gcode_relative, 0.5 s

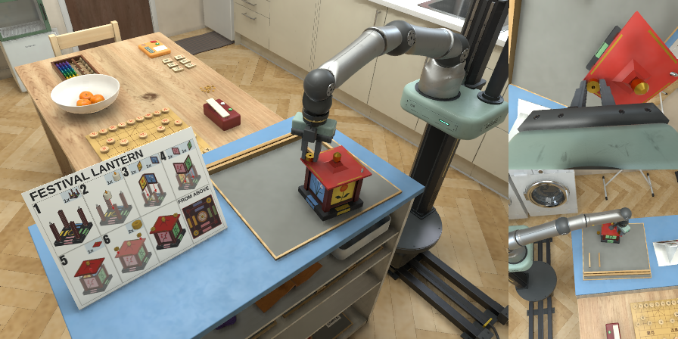R 755 73 158, 0 0 -100, -53 85 0, 23. Base. Camera 1401 706 858, -44 -62 -65, -82 58 1

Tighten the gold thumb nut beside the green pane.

G91 G1 X0.0 Y0.0 Z0.0 A0.0 B0.0 C-0.2 S34.3
